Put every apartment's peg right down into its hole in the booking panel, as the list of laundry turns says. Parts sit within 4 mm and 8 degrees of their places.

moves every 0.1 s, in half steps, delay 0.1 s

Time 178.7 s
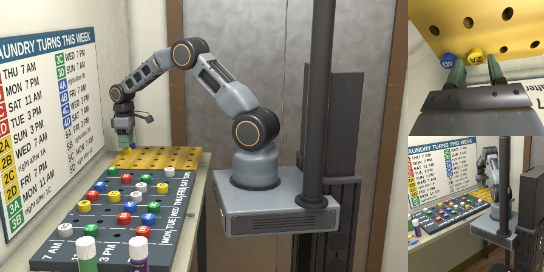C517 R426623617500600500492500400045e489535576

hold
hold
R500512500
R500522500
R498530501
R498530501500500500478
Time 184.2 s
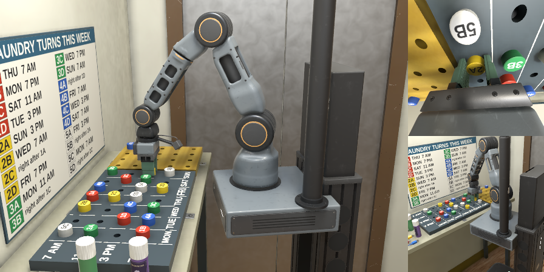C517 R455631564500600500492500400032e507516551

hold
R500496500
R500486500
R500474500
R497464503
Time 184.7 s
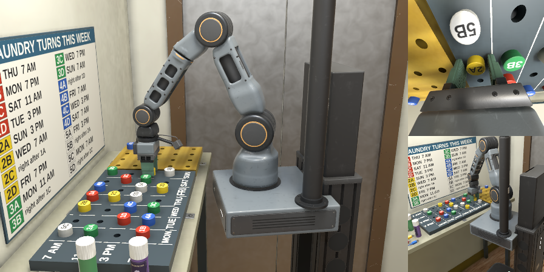C517 R455630564500600500492500400045e508515551

R495460510
R488466530
R479476551
R469488574
R463498592
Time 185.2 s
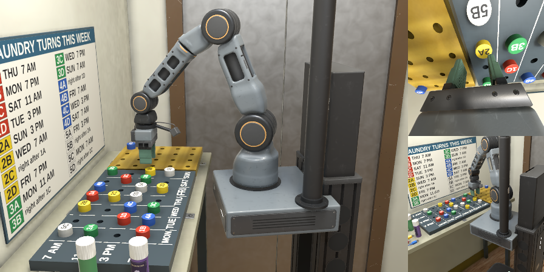C517 R452621571500600500492500400045e512514552

R459500600
R460500601
R459500600
R459500600
R459502600
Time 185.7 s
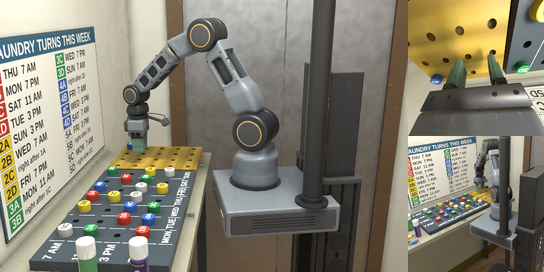C517 R441620597500600499492499400045e501521564

R459502598
R462502594
R464504585
R472508571
R477510552
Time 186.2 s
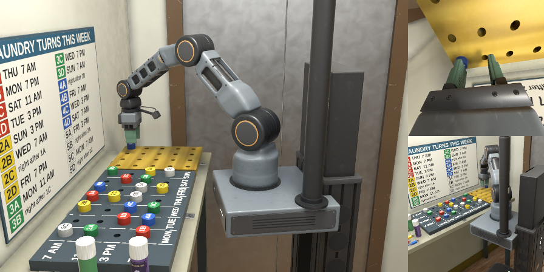C517 R431621623500600499492499400045e492534578

R485510534
R490512519
hold
hold
R500498500
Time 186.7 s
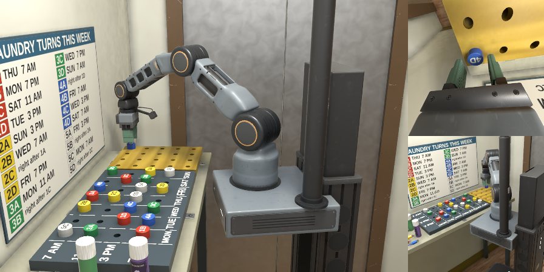C517 R427623632500600499492499400045e488541583

hold
hold
hold
R500512500
R498524501
R498530501
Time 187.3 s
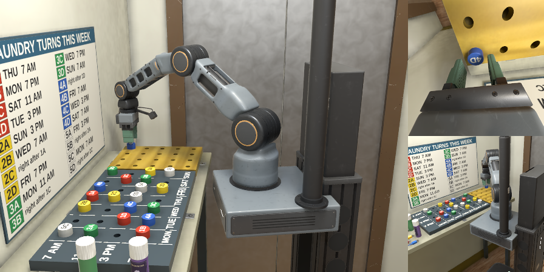C517 R427624632500600500492500400045e488541583

R500528500500500500478
R500520500
R500512500
R500506500
hold
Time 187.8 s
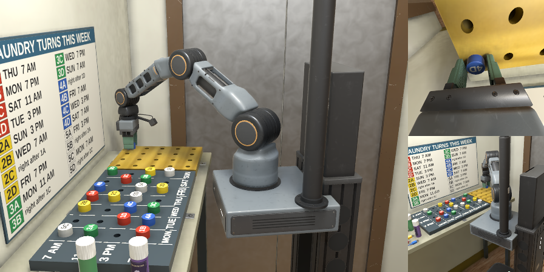C517 R427630632500600500492500400037e487544584

R500502500500500500490
R500502500500500500490
R500500500500500500490
R500492500
R500482500
R500470500
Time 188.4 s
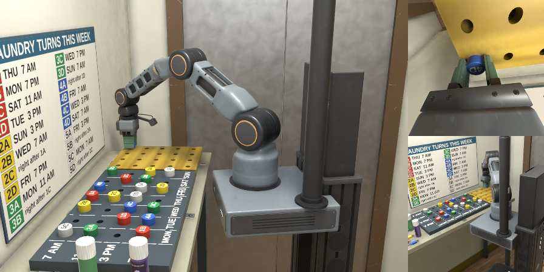C517 R427629632500600500492500400032e487544584

R501462497
R499458492
R498458479
R497464460
R496472441
